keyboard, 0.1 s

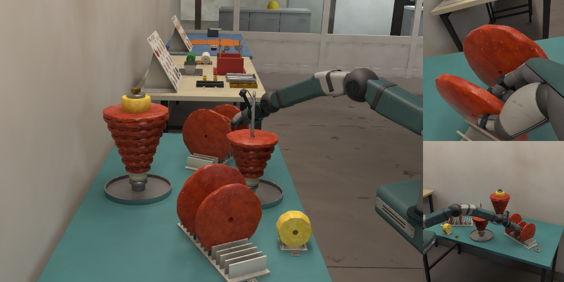R 61 547 1784, -80 61 1, 18 22 96, 9, tips 17 35 124, 24 59 125, 5 59 125. Base. Camera 665, 1 31 95, 100 -2 0

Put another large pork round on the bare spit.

> r6 w1 x9
